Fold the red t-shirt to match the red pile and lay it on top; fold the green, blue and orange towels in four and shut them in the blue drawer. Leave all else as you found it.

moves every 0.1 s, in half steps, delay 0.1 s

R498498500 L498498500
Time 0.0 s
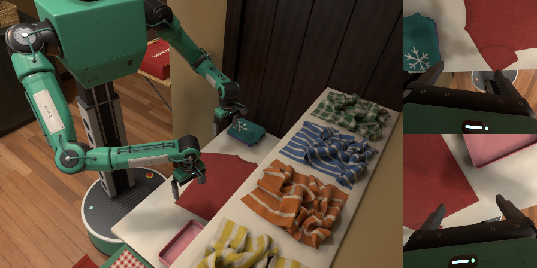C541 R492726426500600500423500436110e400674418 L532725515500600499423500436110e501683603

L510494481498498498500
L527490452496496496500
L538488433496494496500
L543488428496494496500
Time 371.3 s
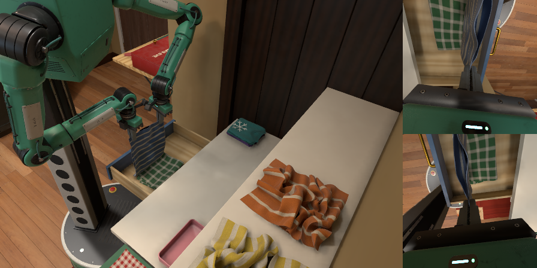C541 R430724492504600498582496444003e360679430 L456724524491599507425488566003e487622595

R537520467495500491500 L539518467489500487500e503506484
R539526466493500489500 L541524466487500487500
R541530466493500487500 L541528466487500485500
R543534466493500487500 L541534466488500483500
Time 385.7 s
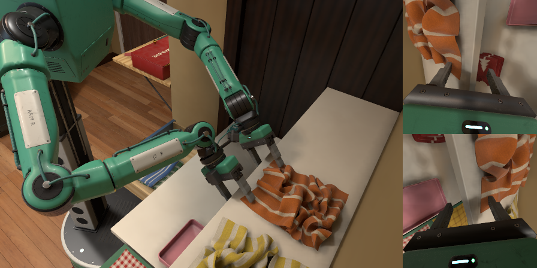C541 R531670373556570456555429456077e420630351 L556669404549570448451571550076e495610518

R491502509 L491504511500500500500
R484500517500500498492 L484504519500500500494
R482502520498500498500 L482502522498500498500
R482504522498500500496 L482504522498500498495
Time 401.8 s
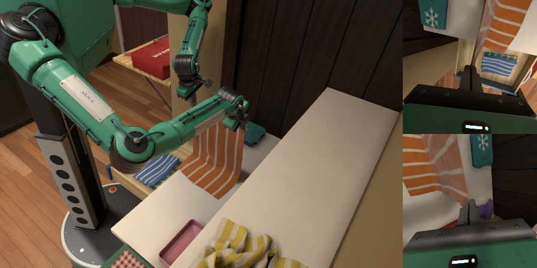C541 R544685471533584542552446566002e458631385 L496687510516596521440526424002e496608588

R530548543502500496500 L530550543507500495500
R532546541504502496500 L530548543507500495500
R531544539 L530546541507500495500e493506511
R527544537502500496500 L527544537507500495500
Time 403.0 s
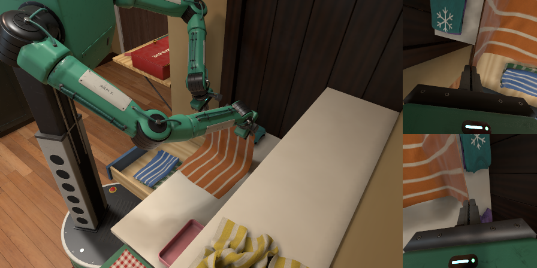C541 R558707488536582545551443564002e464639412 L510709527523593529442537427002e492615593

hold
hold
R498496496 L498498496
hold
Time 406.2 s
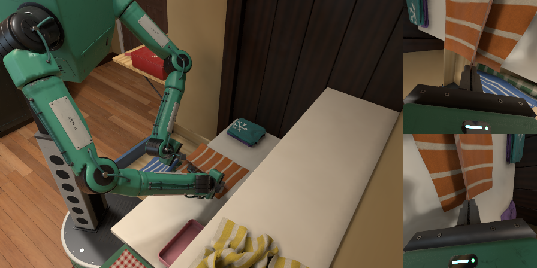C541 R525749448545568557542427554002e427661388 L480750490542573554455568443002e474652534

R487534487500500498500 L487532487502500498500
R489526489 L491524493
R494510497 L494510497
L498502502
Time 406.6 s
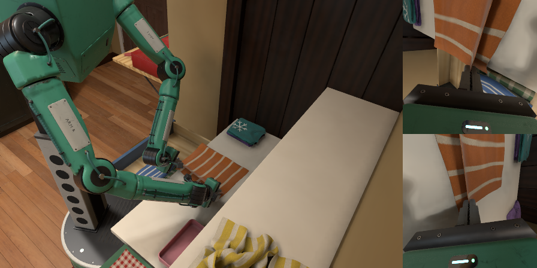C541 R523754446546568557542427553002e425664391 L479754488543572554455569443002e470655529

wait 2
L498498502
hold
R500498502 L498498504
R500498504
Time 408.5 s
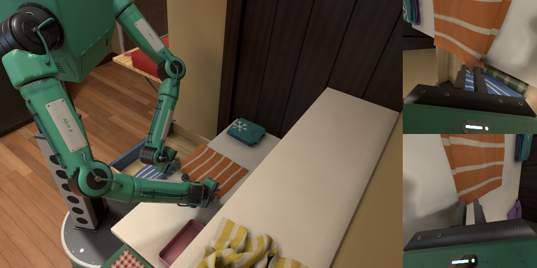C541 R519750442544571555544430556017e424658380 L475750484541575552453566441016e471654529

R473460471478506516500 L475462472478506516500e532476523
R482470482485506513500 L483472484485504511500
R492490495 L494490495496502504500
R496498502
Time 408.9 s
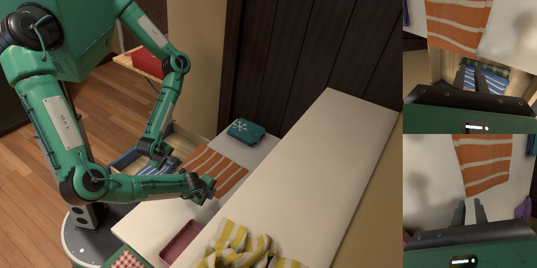C541 R515744436539581545552441561020e426650372 L471744479535584541446554436020e475650533

hold
L498498502
hold
hold
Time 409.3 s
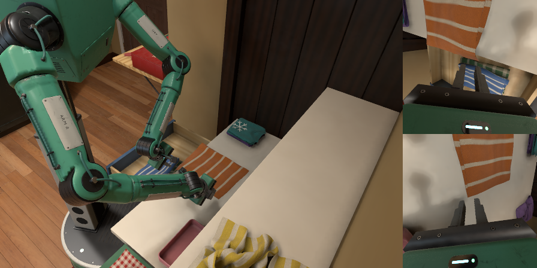C541 R515744436539581545552441561020e426650371 L471744478535584541446554436020e475651533

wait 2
R484488502493510509515 L497492510500512502515
R472480503486522517500 L498484520500522502500
R468474503484528519500 L498482524498526500500
R467474505484528519500 L498482524498528500500
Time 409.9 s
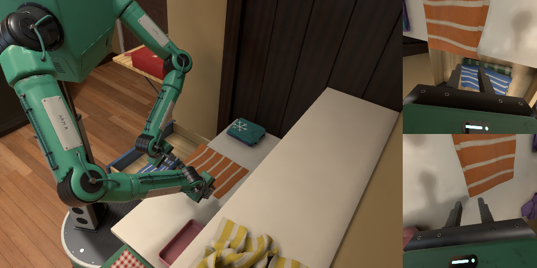C541 R511741436536586535563450559035e425649370 L470742481539584537438554442035e479648537

R468474503484528521500 L498482522500528500500
R468474501484528521500 L500482520500526500500
R470474501486526521500 L498482520500526502500e524474518
R467476507486526519515 L500482524500528502515
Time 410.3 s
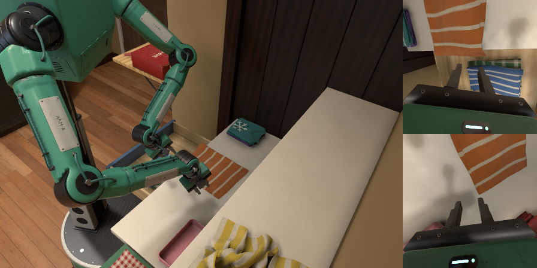C541 R504736436528594518581467548035e424650370 L470738485546585527428553456035e484643541

R460486524491528507500 L507492535500530498500e517486538
R454494544498532498500 L514500543501530494500e509498555
R451498552501532494500 L519504550501532492500e504500565
R451498552501532492500 L519504550501532492500e502498568
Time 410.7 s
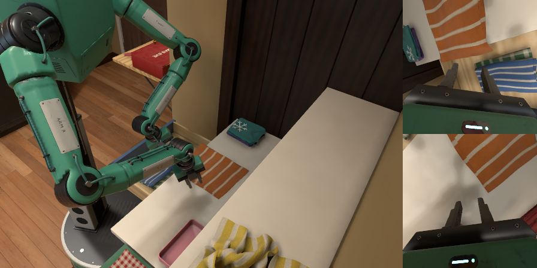C541 R496733443527596508591472529035e420656374 L473737493553583516421555474050e486642552

R451500550501532492500 L520506548501532492500e500496568
R453502548501532492500 L520506546501532492500e498494568
R453500548501534492500 L520504546501532492500e495490572
R451500550501534490500 L520504548501532492500e493490572
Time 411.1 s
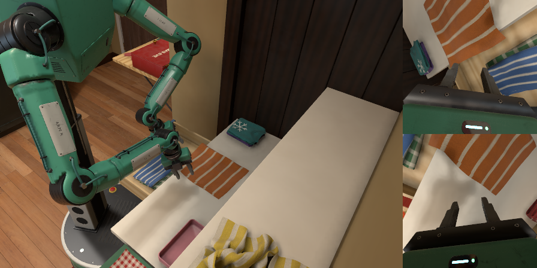C541 R485734453534594501594466506050e412664381 L477738503560580503420560495050e486640568

R449500549501532490500 L520504548501532492500e493488574
R453502548501530490520 L520506546501532492520e489486571
R469516549495528486500 L523514536497532492500e484492565
R487532549492524479500 L528524527495530489500e479500556
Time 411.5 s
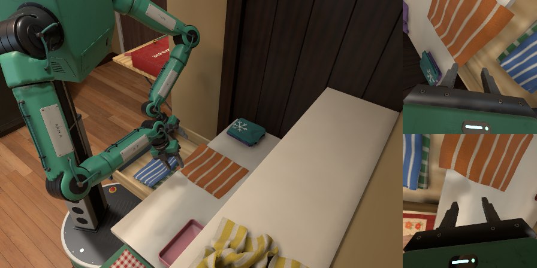C541 R476734464540591493590459483069e404672393 L482740513563576488425565514063e483638583

R493538550490522475500 L532528523495528489500e475504550
R493538552488520475500 L532526523495528489500e473504548
R491538551488520475500 L530526523495528489500e472504546
R489538549490522473500 L528526523495530489500e470506541
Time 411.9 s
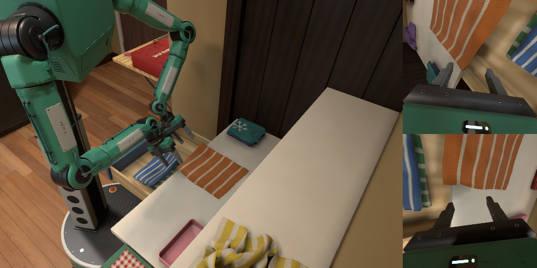C541 R474743476554581477577442473070e401678411 L489746518565570470435571527070e477639594

R491536549490522473500 L528526521493530489500e471508535
R491536549490520475500 L528526521493528487500e471510531
R489534549490520475500 L528526521495528487500e469512527
R490532545490520477500 L524524520495528489500e472512523
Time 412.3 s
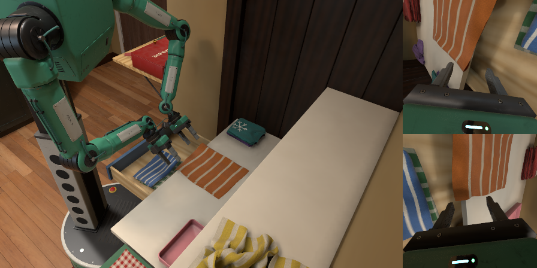C541 R473752488564565460556424466070e400680433 L497753524561562451451578538070e471641601

R491518527493512485500 L513514513e483508512
R495506508
L500496496500502500500
R498498496
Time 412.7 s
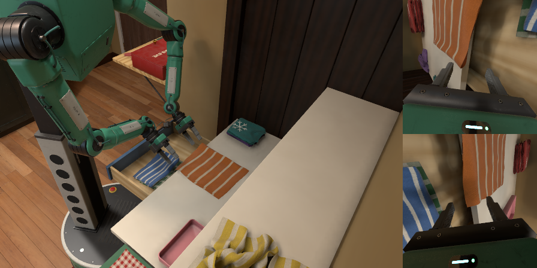C541 R472755492566559455549420466070e401679442 L498756526559560446455580540070e468642603

hold
hold
hold
R517508494498500498504 L506506480498498496504
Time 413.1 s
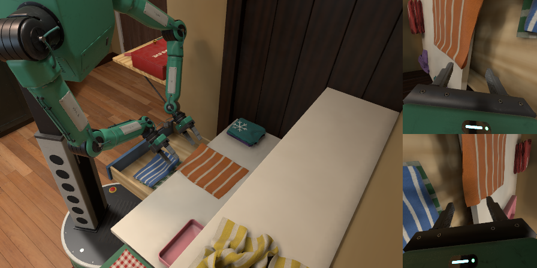C541 R472755492566560455549420466070e401679442 L499756526559560446455580540070e469642603

R536516485497500494506 L516512459495496493506
R542514478497500492500 L526510456495496493500
R537510471495500493500 L531508467495498493500
R535504471497500494500 L533502471495500493500
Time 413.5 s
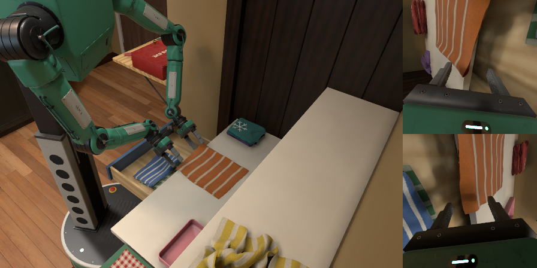C541 R479758488569555453546417468076e406678444 L503758518562556445458583536076e468648595

R528498475498500496496 L530498475496500496496
R515490485498500496500 L520490484
R503484494496500496488 L505482492498500498488e508492499
R494480499496500496500 L496478502496500496500e505492507
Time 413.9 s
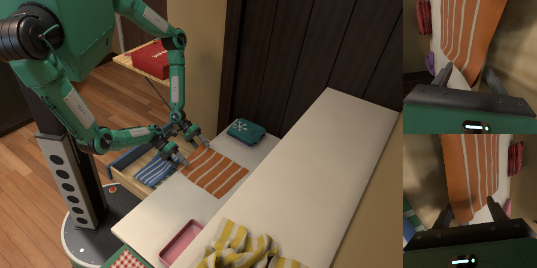C541 R485757484570552452543415470062e408678443 L509758514563553444460585535064e469648593

R492478501498500496486 L494470503497500494485
R488484503 L489468505
R494498497500500500500 L494492497500500498503
L494492497500500498500
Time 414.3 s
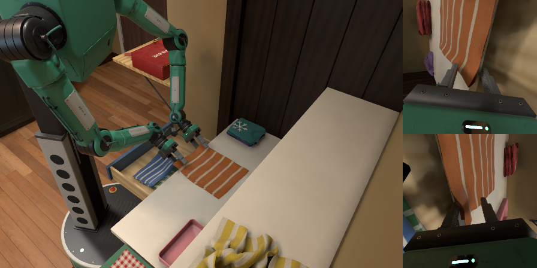C541 R484755485571551451542414471046e407678442 L508759515563552443460585534051e469649592

hold
hold
hold
hold
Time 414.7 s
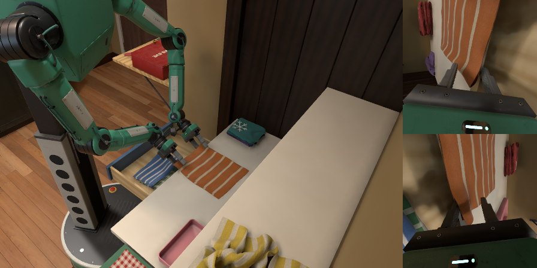C541 R483756485571551451542414471046e407678443 L508758515563552443460585534052e469649593

hold
hold
R494498499 L494496501500500498500
R494498499500500498496 L491494505502500496496
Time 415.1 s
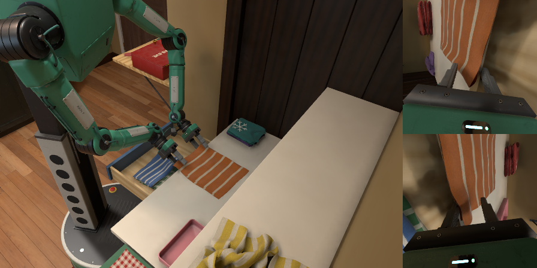C541 R483756485571551451542414471046e407678443 L508758515563552443460585534052e469649593

R496494500 L494484503500500496500
R496492500500500500489 L496476502498500496485
R494494501 L496478502
R494496501500500500489 L496484502500500500489
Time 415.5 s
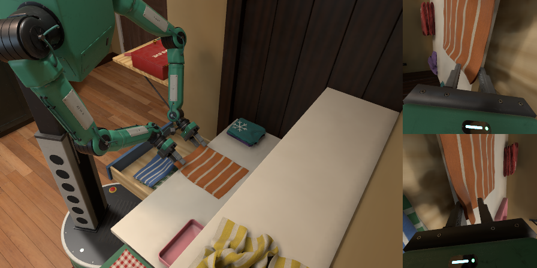C541 R483755485571551451542414471032e407678442 L506755516565550443463586533036e469647596

R494500501
R494502499500500500492 L500496498500500500489
R494504499 L500500498
R494504501500500498487 L498504498500500500493
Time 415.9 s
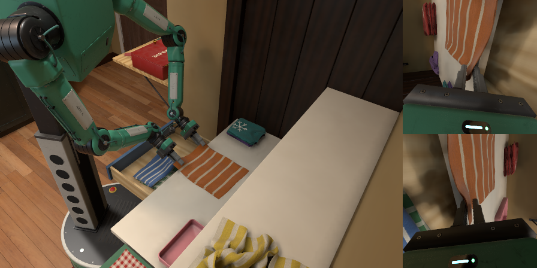C541 R482755486571551451542414471013e406678443 L507754516565550443462586533014e469647596

R496502502 L496506500500500500493
R496502502500500500500 L494506501500500498495
hold
L496498500500500500500
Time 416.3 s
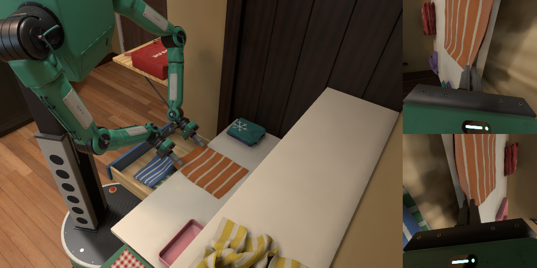C541 R481756486571550451541414471003e406678444 L506755516565550443463587533003e468648596

hold
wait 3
L498498498
R496500498 L500498496
hold
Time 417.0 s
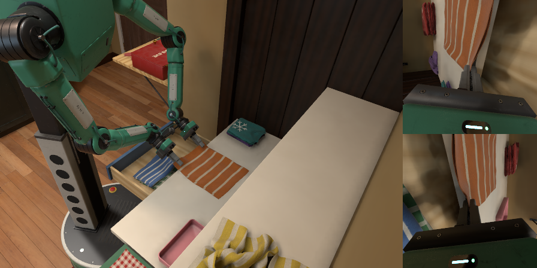C541 R481756486571550451541414471003e406678444 L506755516565550443463587533003e468648596

hold
R498498498
hold
R498494498502500502500 L498494498502500502500
R501472492509500513500 L499470494509500509500e523470514
R501446486514500521500 L499446490516500518500e540444524
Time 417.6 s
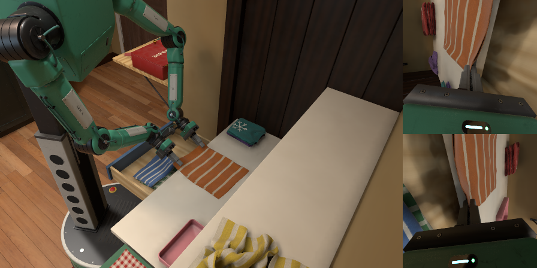C541 R481754486569555453545416469003e405679440 L506753516563554444460584536003e470645597

R499432484518500526500 L497436486518500522500e546432520
R498432484518500526500 L494434483518500522500
R496430484518500524500 L491432485518500522500e543434510
R489430485516500524500 L489432485518500522500e538438506
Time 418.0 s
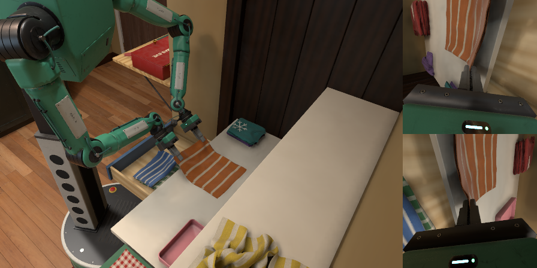C541 R481741483558571460558430460003e402680426 L506740513555568452449573545003e480630601

R485428485514500523500 L485430485516500520500e534440503
R482428482514500521500 L482428482514500517500e535440495
R480430478514500521500 L478428480515500515500e531446493
R478432478514500521500 L476428478515500515500e529448489
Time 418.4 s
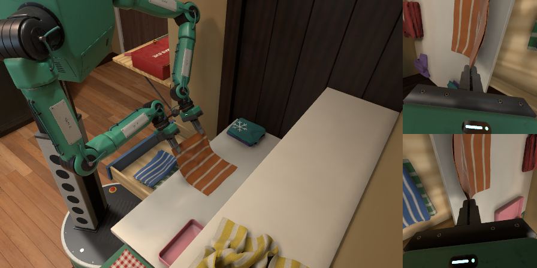C541 R478725479545584470569446452003e400680419 L503725510545580460440560553003e486618601

R476434480514500521500 L474432477513500515500e528452484
R474440479512500519500 L474440479513500515500e521462488
R472448481510500517500 L473448483513500515500e519468486
R469454487510502517500 L469452487513500513500
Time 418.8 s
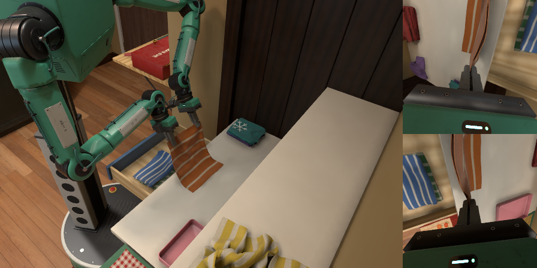C541 R473712475532593479577462448003e399680415 L498711506535588469434547558003e491609599

R460458494510502517500 L458456494511500511500
R451460504510500517500e490500503 L450460501511500513500
R441464511509500515500 L443464509511500513500
R436468514509500515500 L438468514511500511500
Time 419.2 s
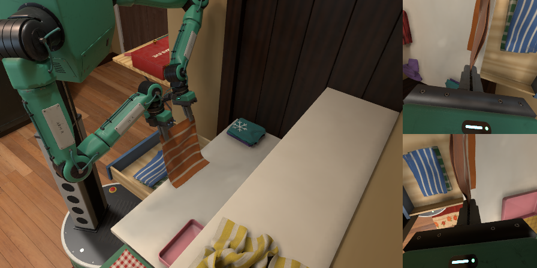C541 R464703475520597487580476445003e395680416 L488702506527593476430536562003e494603596

R442476517509500513500e465508527 L440476517509500511500
R450484521507500509500e416512581 L446484517509500511500
R450490519505500509500e389506612 L448490519509500511500
R446496521503500508500e410496584 L448496523509500511500
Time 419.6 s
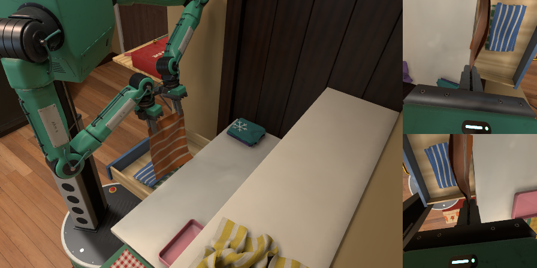C541 R452698479511599494582487444003e379682431 L476697510519597483427526564003e494601596

R445502525503500508500e430490558 L445500525511500511500e496510502
R445506525505500509500e442490541 L445504525511500511500e487526513
R445506527505500507500 L445506527511500511500e487526513
R449508527505500507500 L447508527511500511500
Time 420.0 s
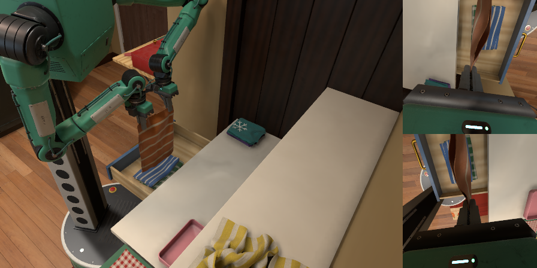C541 R440699485505600497583494444003e365680440 L465698516511599490426515565003e492605598

R453508528503500506500 L453508528511500511500
R457510526503500506500 L459510526509500511500
R464514523504500504500 L464514523507500511500
R468518521504500504500 L468518521509500511500e483528514
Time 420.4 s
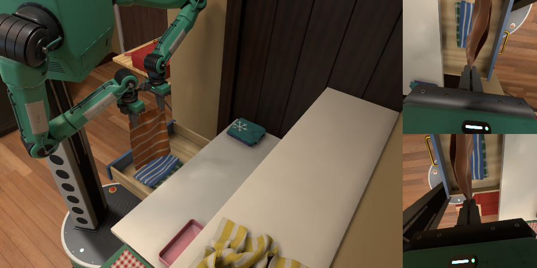C541 R431701491501600499583499444003e359678442 L455700522503600497425504566003e491608600

R472520519 L472520519509500509500e480532516
R474524518502500502500 L474522516507500507500
R481520512 L481518510506500505500
L490508503
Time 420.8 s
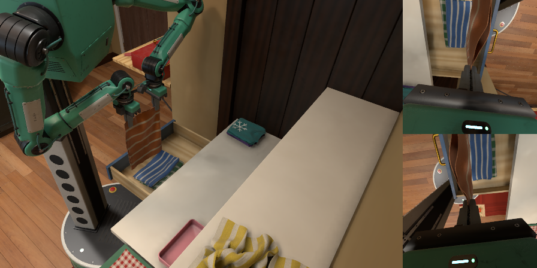C541 R425706496499600501583501444003e355677442 L450705526497600503425496566003e488613601

R496500498502500500500 L496502500
hold
hold
hold
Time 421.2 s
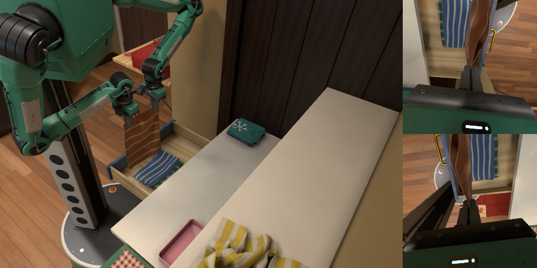C541 R425706496499600501583502444003e354677442 L449706527496600504425495566003e488614601

hold
hold
hold
hold
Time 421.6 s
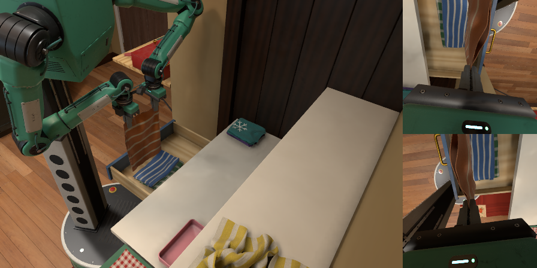C541 R425706496499600501583502444003e354677442 L449706527496600504425495566003e488614601

hold
hold
hold
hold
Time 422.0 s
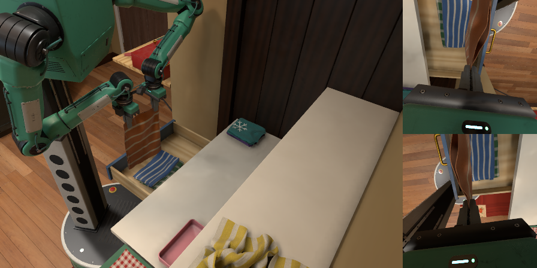C541 R425706496499600501583502444003e354677442 L449706527496600504425495566003e488614601

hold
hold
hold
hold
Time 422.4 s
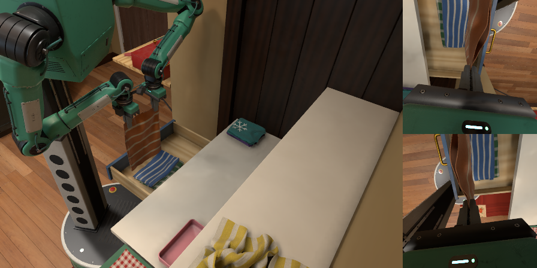C541 R425706496499600501583502444003e354677442 L449706527496600504425495566003e488614601

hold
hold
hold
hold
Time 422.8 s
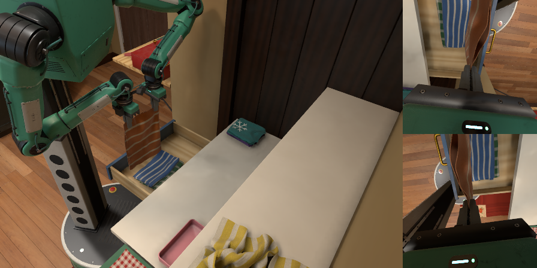C541 R425706496499600501583502444003e354677442 L449706527496600504425495566003e488614601

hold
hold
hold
R500514500502500502500 L504504496500500502500
R504526500 L511508493502500502500
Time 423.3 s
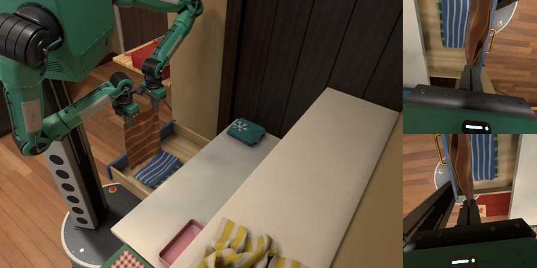C541 R425707496499600502583502444003e354677442 L449706527496600504425495566003e488613601

R508528497 L513510491502500502500
R511526495502500502500 L515512491
R511524495 L515514489
R513522493500500498500 L517514488
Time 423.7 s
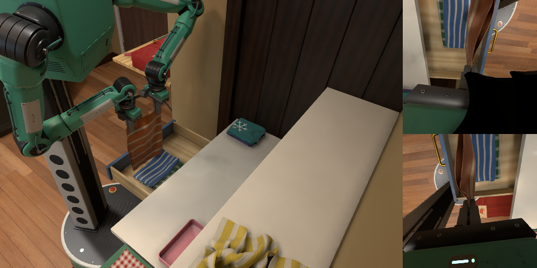C541 R427713496497600503583504444003e356677441 L453709525495600504425493566003e489614599

R515520487 L517514488498500498500
R517518486498500498500 L519516486496500496500
R519516486496500496500 L520516484497500494500
R520514484 L520514484497500494500
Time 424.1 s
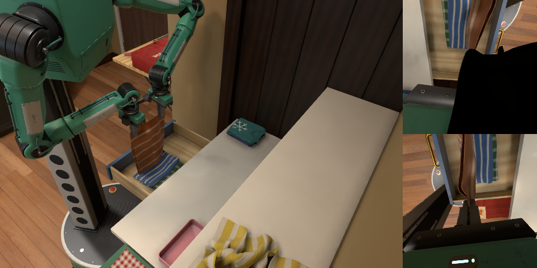C541 R431718493498600501583502444003e358678439 L457713522497600503425496566003e489615597

R520514482498502496500 L520512484496500496500
R520512482498500496500 L520512484496500496500
R520510482497500494500 L518510482496500496500
R520510480497500494500 L520510482494500495500
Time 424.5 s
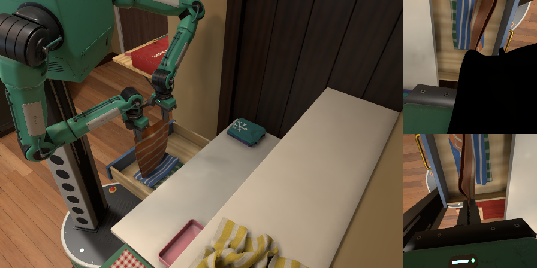C541 R436721490502600499583498444003e361679436 L462716519500600500425500566003e490617595

R520510480497500494500 L520510482495500493500
R522510480497500494500 L520512480497500494500
R522512480495500493500 L522514478497502494500
R522516480495500493500 L522514480495502493500
